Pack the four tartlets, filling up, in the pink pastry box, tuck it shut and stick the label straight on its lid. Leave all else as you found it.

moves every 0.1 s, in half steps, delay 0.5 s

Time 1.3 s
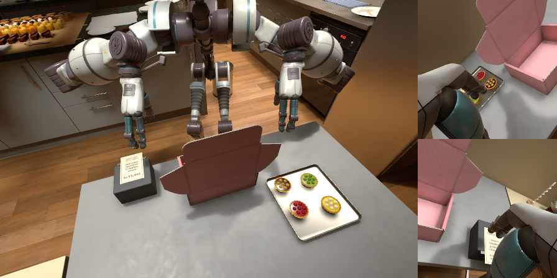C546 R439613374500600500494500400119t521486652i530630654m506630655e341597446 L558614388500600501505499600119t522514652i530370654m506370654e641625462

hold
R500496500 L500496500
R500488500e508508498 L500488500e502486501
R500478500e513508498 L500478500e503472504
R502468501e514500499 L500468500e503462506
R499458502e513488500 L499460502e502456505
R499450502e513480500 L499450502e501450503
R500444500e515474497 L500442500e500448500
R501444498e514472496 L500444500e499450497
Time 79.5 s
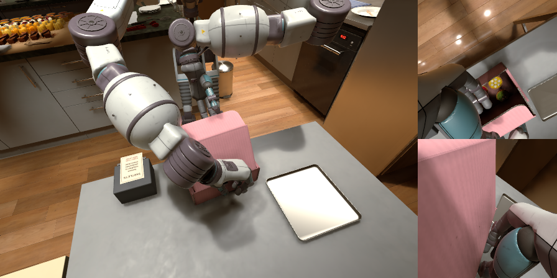C546 R509640330499600500594501535016t521540654i530577655m506576654e418549396 L498597374534533412512406469045t522476653i529411654m506410654e587553426

L516502457532500513500
L511508476520500509500
hold
L500498500
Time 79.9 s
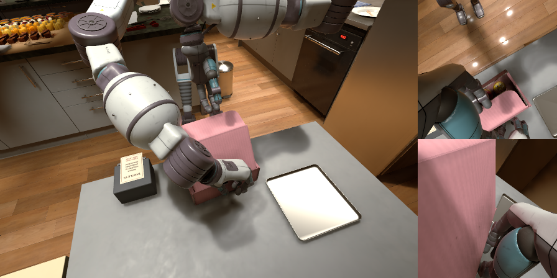C546 R509640330499600500594501535016t521540654i530576655m506576654e419549396 L500585368529558424521419445044t522474653i529410654m506410654e589544426

hold
hold
hold
hold
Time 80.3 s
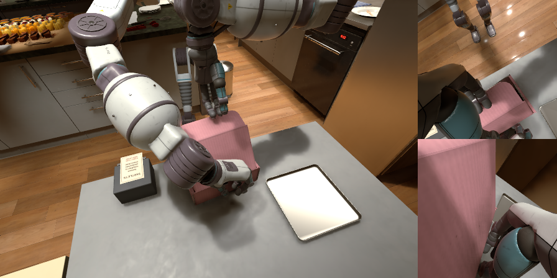C546 R509640329499600500594501535016t521540654i530576655m506576654e418549396 L503586362524574437527433431044t522474653i529410654m506410654e589544425

R501502498 L501502498
hold
hold
hold
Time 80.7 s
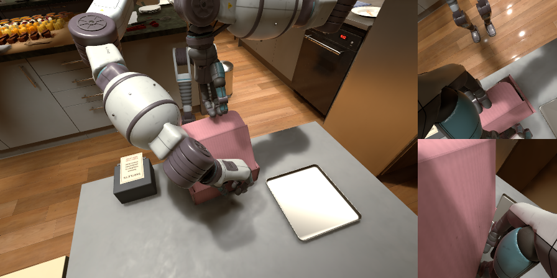C546 R509640330499600500594501535016t521540654i530576655m506576654e419549396 L503585362524573437527432432044t522474653i529410654m506410654e589544425

L495524509503498499500
L490550519504496500500
L485572533
L483576541
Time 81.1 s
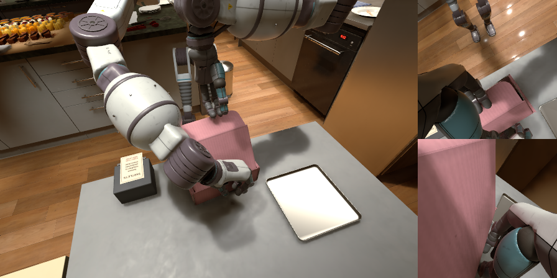C546 R509640329499600500594501535016t521540654i530576655m506576654e419550397 L503586362525573437527432432044t522474653i529410654m506410654e589544425

L486574535
L490564522501500503500m500500501
L497552505505500503500
L504542493507500504500
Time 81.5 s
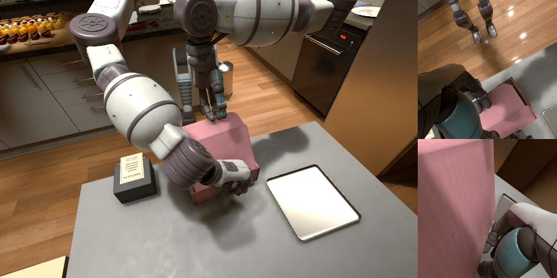C546 R509640329499600500594501535016t521540654i530576655m506576654e419550397 L501592364526575439528433431043t522474653i529410654m506410654e588547426

L508530481509500505500i501498501
L511524476513500505500
L511518472515500506500i500499500e493498496
L513516471517500507500i500501500
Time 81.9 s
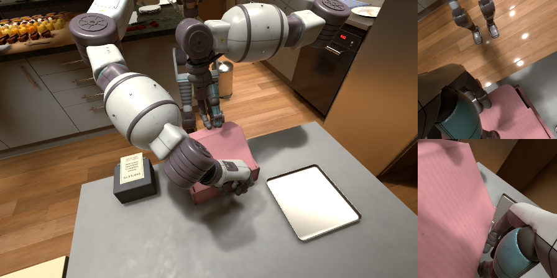C546 R509640329499600500594501535016t521540654i530576655m506576654e419550396 L499607371525575439529434431043t522474653i529411654m506410655e588556428

L515512467519500508500
L514512469519500508500m500500499
L509508480512500504500
L505504491
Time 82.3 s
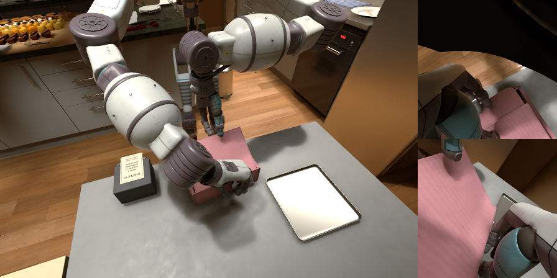C546 R509640329499600500594501535016t521540654i530576655m506576654e419550396 L500613368523581446531441425044t522474653i530409655m506410655e587559429

R499500502 Lm500501500
Lm500502500
L502504496i500501499
L496514498
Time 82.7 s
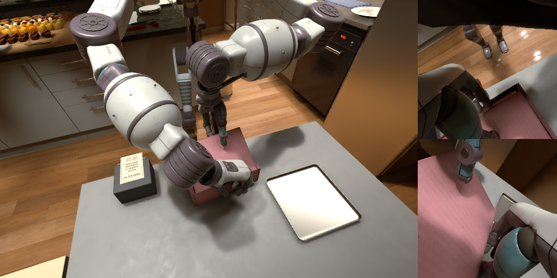C546 R509640329499600500594501535016t521540654i530576655m506576654e419550397 L502616363517589457534454418045t522474653i530409655m506409654e585559428

L493524501498498499500i499502500m500502501
Ri500500499 L491530504
L495526504
L496522507502500501500t500498500
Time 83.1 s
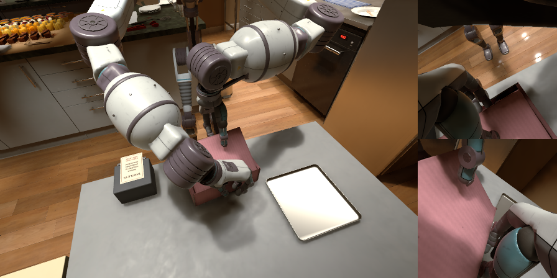C546 R509640329499600500594501535016t521540654i530576655m506576654e419550397 L502616362517589458534454418045t522474653i530409655m506409654e584559427

L496518507505500503500t500497500m500501499
Ri501501501 L493514505515500506500t500498500i500501500m500501500
R500496500t500498500i501503501m500502500 L492508502524500511500t500499500i500500499m500501500
R493478496497504496500i501504501e476482494 L494506503527500512500t499500500i500499500m500499500
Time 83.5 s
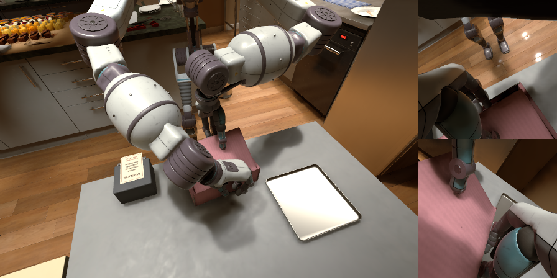C546 R509640329499600500594501535016t521540654i530576654m506576654e419550397 L501621363518589458534454418044t522475653i529410655m506409655e584561428

R481456490497510494500e447470497 L494510506527500512500t499500500
R461440493494518486500i500501500e402464502 L493516510522500510500t499501500m500498500
R443436501494526481500 L494520511517500507500t499502500i500497500m500497500
R429440510493530478500i499499500 L494524511512500504500t499506500i500493500m500493500
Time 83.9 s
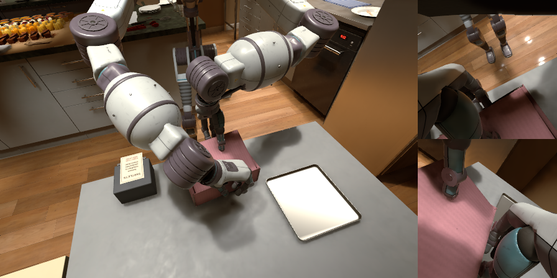C546 R509640329499600500594501535016t521540654i530576654m506576654e419550397 L499623365516592464535461415047t523476653i529409655m506409655e582564428

R428446516493532476500 L496524507506500501500t499505500i500494500
R429456523494532477500e359484547 L497522505t499504500
R429462528494530477500e370486553 L499516502t499503500
R427470535494530477500e374494562 L500510500
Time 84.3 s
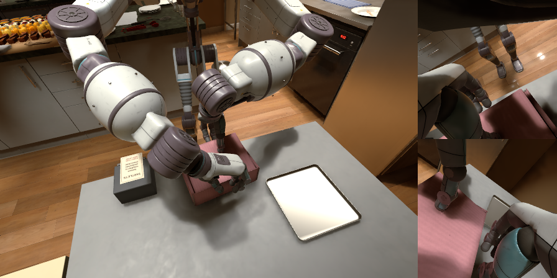C546 R504631328505600496597496526020t521538654i530579655m506578654e408544396 L498626367508598480538479410050t522479653i529408655m506408655e579566427

R424480543497532476500e378502571 L501506498502500501500t499498500i501502500m500503500
R422488551497532476500e386502577 L501488498502496501500t500493500i501506500m500506500
R421492558496530478500e392502583 L505468496501488503500t500489500i500509499m500509499
R422498565496530478500e398502588 L509460496500478504500t500488500i500511500m500511500
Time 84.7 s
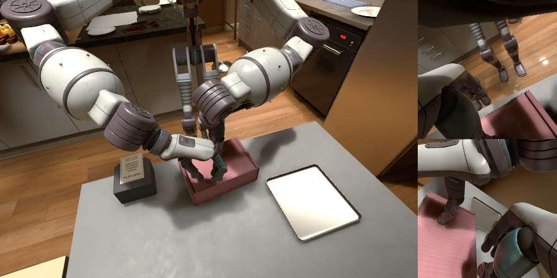C546 R490620332519597488598481503020t521538654i530578655m506578654e377539404 L497630369507598484538483409062t522484653i529402655m506401655e577569428

R423506572495532479500 L514464496502470505500t500489500i500511500m500511500
R421510576495532479500 L517472493502466505500t500490500i500505500m500505500
R420514577495532479500 L515480492500464504500t500497500i500505500m500505500e533496515
R419520575494532481500 L514486494500464504500t500497500i500503500m500503500
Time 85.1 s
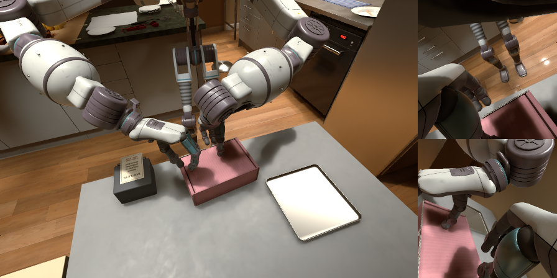C546 R474615341531593479592465482020t521538654i530578655m506578654e352537418 L498629368507599485540483410055t521481653i530405655m506405655e578570428

R423520572493534483500 L515484492500466504500t500500499i500502500m500502500
R426526567492534485500 L517488493502466505500t500494499i500505499m500503499
R429528560491534486500 L515492492501464507500t500498500i500501500m500501500
R433530548490534485500 L515494492499464506500t500497499i500503499m500502499
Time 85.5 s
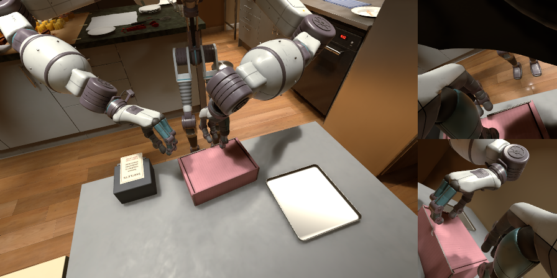C546 R458615356539586467578450463020t521538654i530578655m506578654e332536437 L500622367507599487560486421031t522468653i530416655m506416655e583568430

R438532539489534487500 L517492493500464504500t500501500i500498500m500499500
R443536526489534487500 L517492493500464504500
R450540514489534487500 L517494493499464506500e533500527
R457542500489534487500 L515494492499466506500
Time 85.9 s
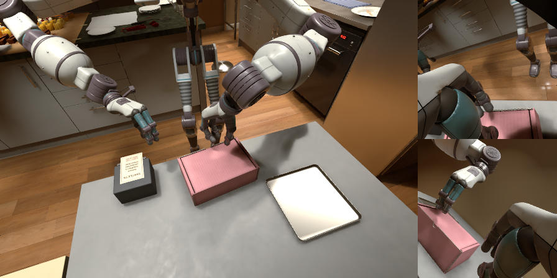C546 R441619370539579453560439448020t521538654i530578655m506578654e318538458 L504619366507599490578488439025t522465653i530420654m506419654e589568434

R463540489488532489500 L518492492499466506500
R475538480491526491500 L521494491501464507500
R486532472492520494500 L522494489502464505500
R496520478495512497500 L524494488500464504500
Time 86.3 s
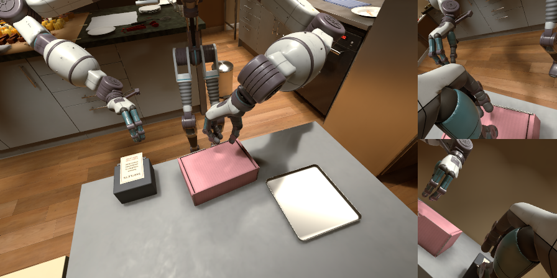C546 R428625377533571437539429441020t521538654i530578655m506578654e314542468 L507618365507599491592491463025t522464653i530419654m506419654e595570439

L530492487499464506500
L545492479499464506500
L558492472500466504500e532490529
L560494469500466504500e530488525
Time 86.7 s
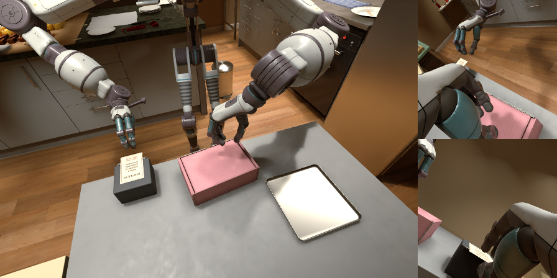C546 R420632374525563427520423440020t521538654i530578655m506578654e316549466 L511616363505600493599495488025t522465653i530419654m506419654e602570445

L549498472500468504500
L537500477498474504500
L525498484499480502500
L513498493
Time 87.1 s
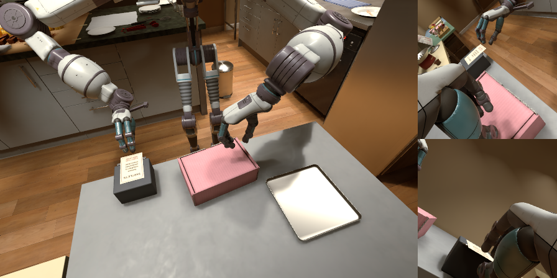C546 R420633372523562425517421441020t521538654i530578655m506578654e318552463 L519614359503600495599498515025t522465653i530419654m506419654e608571451

L505500498
L500500500498500499500
hold
hold
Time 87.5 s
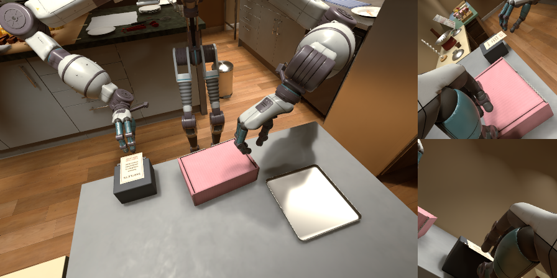C546 R420633372523562425517421441020t521538654i530578655m506578654e318552463 L528614353501600495594501535025t522465653i530419654m506419654e613569456

hold
hold
hold
L499500502
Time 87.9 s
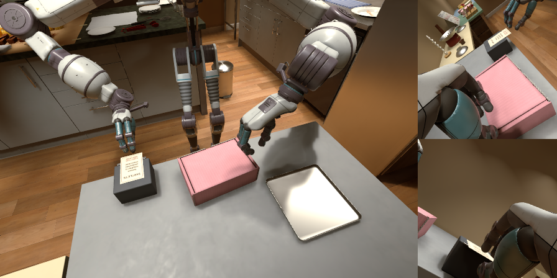C546 R420633372523562425517421441020t521538654i530578655m506578654e318552463 L529614353501600495592501538025t522465653i530419654m506419654e614569456

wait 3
R502498483
R506496467
R508496459e512500477
R510498460503500499500e513500475
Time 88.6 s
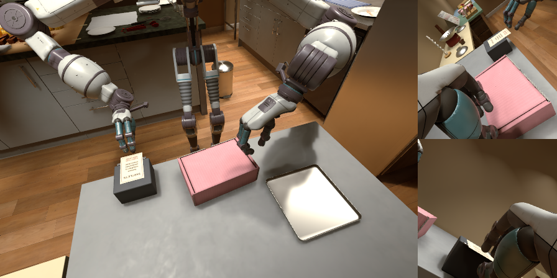C546 R420633372523562425517421441020t521538654i530578655m506578654e318552463 L529614353501600495592501538025t522465653i530419654m506419654e614569457

R511498463
R509500471500500500500t501502500i500498500m500499500
R505492482t501504499i500498499
R503490495t501508498i500495499m500498500
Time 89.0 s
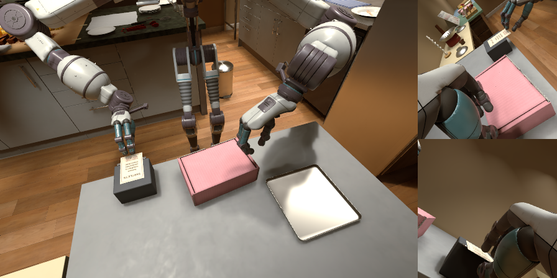C546 R421633368523562425517421441020t521538654i530578655m506578654e319552462 L529614353501600495592501538025t522465653i530419654m506419654e614569457

Rt500501500i500499500
Rt500498500
R500500500
Rt500501500i500498500m500497500
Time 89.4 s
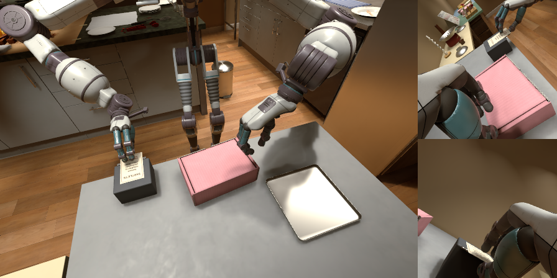C546 R423632360523562425517422440019t521539654i530578655m506578654e322553457 L529614353501600495592501538025t522465653i530419654m506419654e614569457

Rt500504500i500495500m500495500
hold
Rt500504500i500495500m500495500
Rt500503500i500495500m500495500
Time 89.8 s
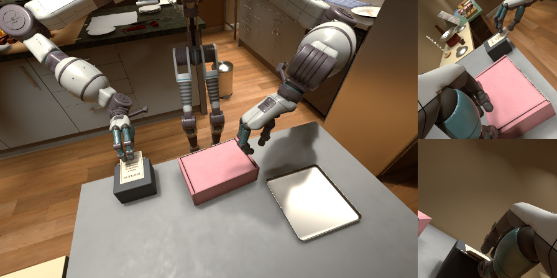C546 R423631360523562425517422440015t522541653i530576654m506576654e321552457 L529614353501600495592501538025t522465653i530419654m506419654e614569457

Rt500503500i500495500m500495500
Rt500503500i500495500m500495500
Rt500503500
R502488496t500504500i500499500m500500499
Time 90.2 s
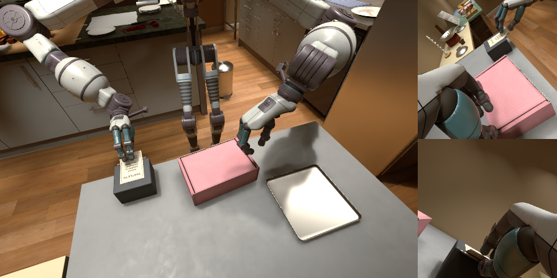C546 R423631360523562425517422440007t522544653i530571655m506572654e321552457 L529614353501600495592501538025t522465653i530419654m506419654e614569457

R503468490t500503500m500500499
R504446488t500503499i500496499m500498499
R501430489t501506498i500494498m500497500
R504422493t500506498i500494498e484462512
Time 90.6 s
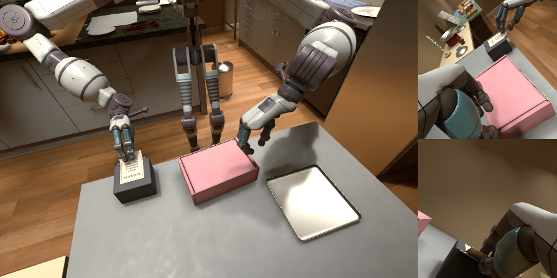C546 R423631360523562425517422440000t522546653i530566655m506566655e321552457 L529614353501600495592501538025t522465653i530419654m506419654e614569457

R511416497t500507497i500495498m500497499
R531422496500496500500t501509497i500494498m500496498
R564436496500492500500t501510497
R588456493500490500500
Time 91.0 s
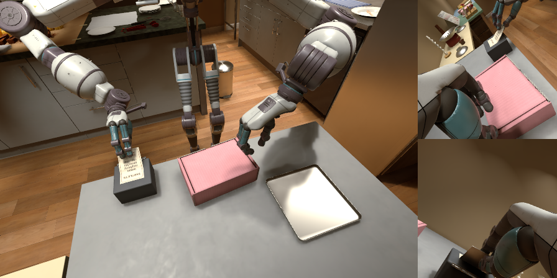C546 R423623358523562425517422440000t522548653i530565655m506566654e320550458 L529614353501600495592501538025t522465653i530419654m506419654e614569457

R604478492500492500500m501497499e543518432
R609492491500494500500t500508497i499495498e556524421
R609500491t500507498i499496499e563530420
R608502492500498500500e568532423
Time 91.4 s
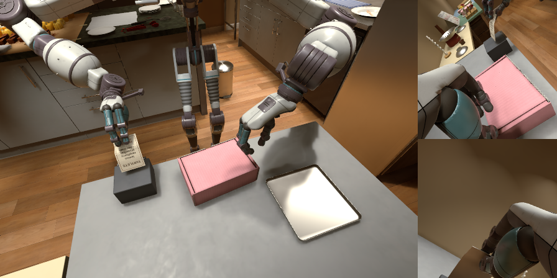C546 R428607358524562425518422441000t522547653i530564654m505564654e318543460 L529614353501600495592501538025t522465653i530419654m506419654e614569457

R608504494500496500500e572532425
R608504494m500498499e577532428
R608506492500498500500e582532431
R608502492498498499500e584528436
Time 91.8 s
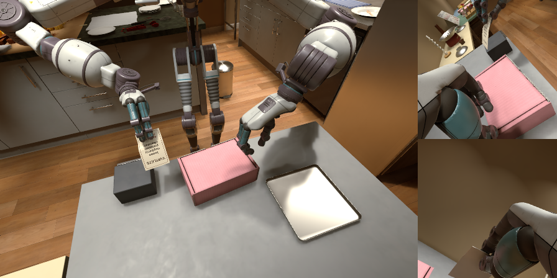C546 R450602356528562427522422441000t522548653i530563655m506564654e326546448 L529614353502600495592500538025t522465653i530419654m506419654e614569457

R603506494e585528443
R590504496500498500500e575524454
R571502495500498500500e559518466
R545500497e538510480
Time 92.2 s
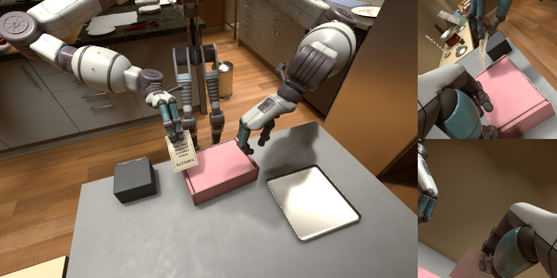C546 R473603354529563428523422442000t522547653i529564655m506564654e341553432 L529614353502600495592500538025t522465653i530419654m506419654e614569457

R519498499
R504500502
hold
hold
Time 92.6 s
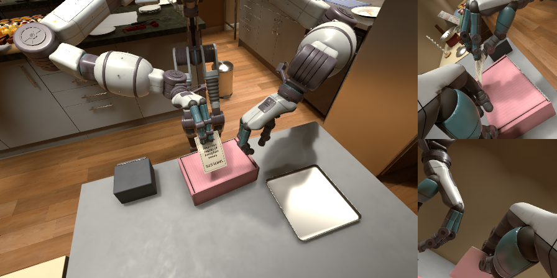C546 R494604353530562428523422442000t522547653i529564655m506564654e359559419 L529614353501600495592501538025t522465653i530419654m506419654e614569457

hold
R499506502t500506498 L485502490i500501500m500501500
R499514506 L466504479t500497500i500504500m500505500
R497524505t500505499i500497499 L445504468
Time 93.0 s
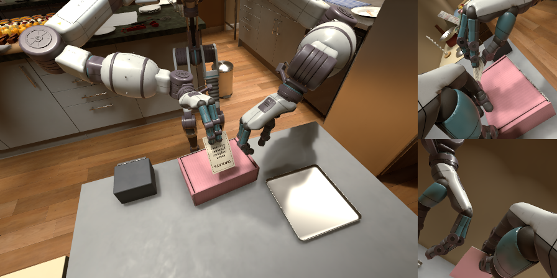C546 R498604352531562428523422442000t522547653i529564655m506564654e364560416 L529614353501600495592501538025t522465653i530419654m506419654e614569457

R498532504 L434504462500498500500i500504500m500505500
R497542505i500498499 L428506457t500497500i500503500
R494548511 L429512460e449504452
R492548519e500522509 L443526474
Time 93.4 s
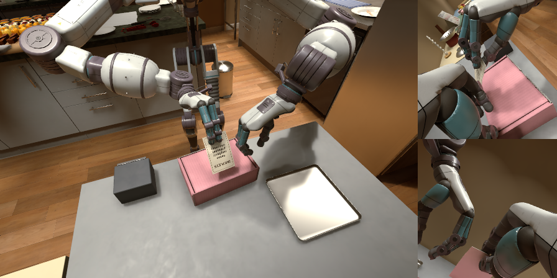C546 R498605353531562428524422442000t522547653i529563655m506564654e364561417 L527614352501600495592501538025t522465653i530420654m506419654e613569456

R490548522e500520509 L463538489497500501500t499500500i500501500m500501500
R493544521 L481542501t500497499i500503499m500502499
R495538518 L492540507t500499500i500501500m500501500
R497520510 L499524506
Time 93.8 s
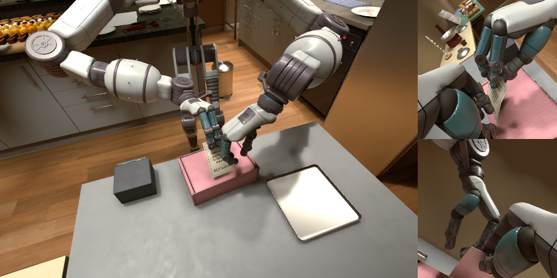C546 R497613354531562428523422442000t522547654i529564655m506564654e364565418 L513615344501600496592501539016t522461653i530424654m506425654e603571446

R498508504 Lt500498500i500501500m500501500
Lt500502501i500499500m500499500
Lt500501500i500499500
L500502500t500501501
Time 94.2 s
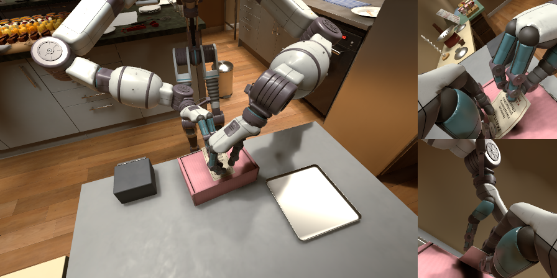C546 R496622358531562428523422442000t522547654i530564655m506564654e364570420 L506623342501600495592501539012t522459652i530426654m506426654e596574442

L500506500
L500514500
L500518500t500499500
L500518500
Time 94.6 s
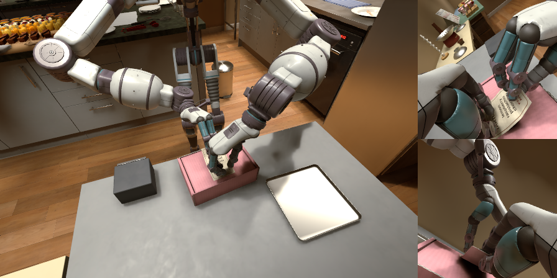C546 R495624359531562428523422443000t522547654i530564655m506564654e364571421 L506625342501600495592501539012t522459653i530426654m506426654e596576443

L500518500
L500518500
L500522500
Rt500506498i500496499 L501522498i500500501
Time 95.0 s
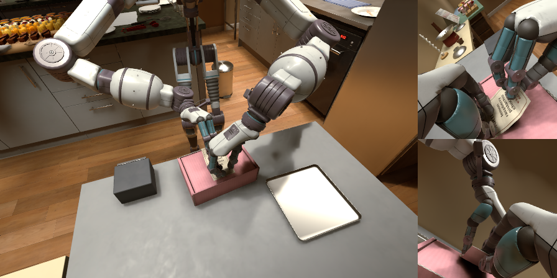C546 R495624359531562428523422442000t522547654i530564655m506564654e364571421 L506627342501600495592501539014t522459653i530425654m506425654e596576443

L501524498
hold
Ri500496498
Rt501507498 Li500498500
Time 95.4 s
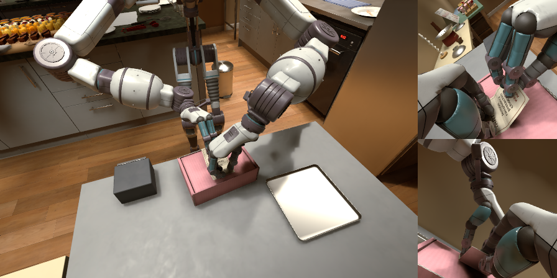C546 R496624359531562428523422443000t522547654i530564655m506564654e364571421 L506628342501600495592501539013t522459653i530426654m506425654e595577443

hold
Lt499499500
Rt500505498i500497499 Lt499499500i500498500
Rt500502500i500499500m500499500 Li500498501
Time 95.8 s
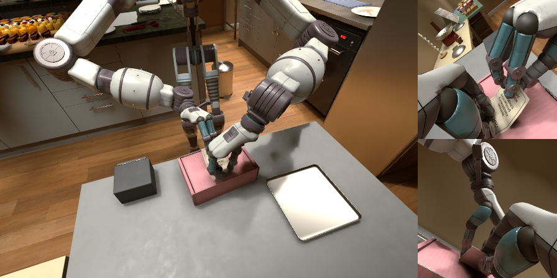C546 R495624359531562428523422443000t522547654i530564655m506564654e364571421 L506628342501600495592501539013t521460653i530427655m506425654e595577443

Rt500499500i500501500m500501500
Lt499499500
Rt500499500i500501500m500502500
Rt500499500i500502500 Li500497501
Rt500497500i500504500m500504500 Lt499498500
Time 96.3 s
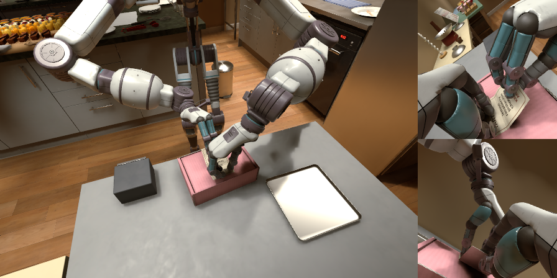C546 R495624359531562428523422443000t522547653i530564655m506564654e364571421 L506628342501600495592501539013t521459653i530426654m506425654e595577443

Rt500493499i500509500m500508500
Rt501491499i500510500m500510500
Li500497501
Rt500496499
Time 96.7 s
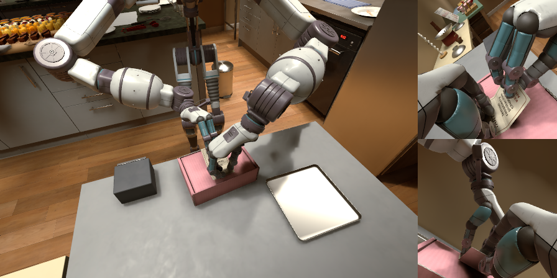C546 R495624359531562428523422443000t521545654i530565655m506565654e364571421 L506628342501600495592501539013t521459653i530426655m506425654e595577443

Ri500501500 Li500496500
Rt500500499
R498500504t500501499
R497498505t500502499 Li500498501
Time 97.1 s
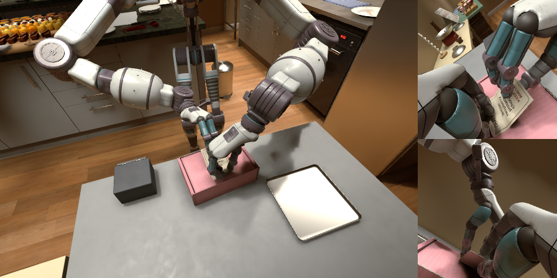C546 R496624359531562428523422443014t521538654i530573655m506573654e364571421 L506628342501600495592501539013t521459653i530426655m506425654e595577443

R494498506t500503500
R494496506t499504500 Li500499501
Li500499500
Rt499504500
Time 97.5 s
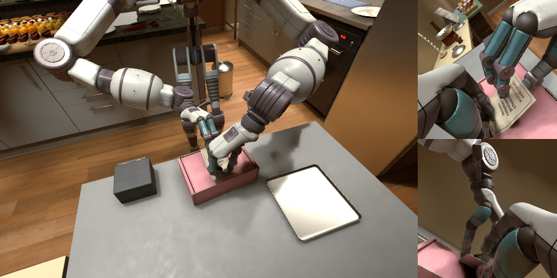C546 R496624359531562428523421443022t521534653i530576655m506576655e364571421 L506628342501600495592501539013t522459653i530424654m506425654e595577443

Rt499503499 Li500500501
Rt498503499 Lt498499499
R497500501
Li500499500
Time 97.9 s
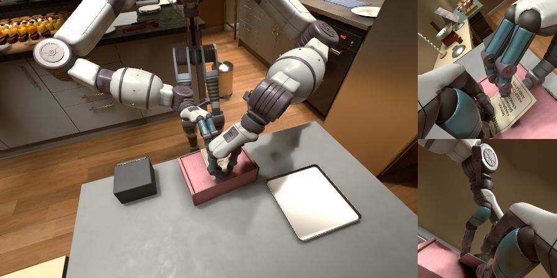C546 R495624360531562428523421443021t522535653i530576655m506576655e364571421 L506628342501600495592501539014t522459653i530424655m506425654e595577443

Rt498501500
Lt500499500
Rt501500501
hold
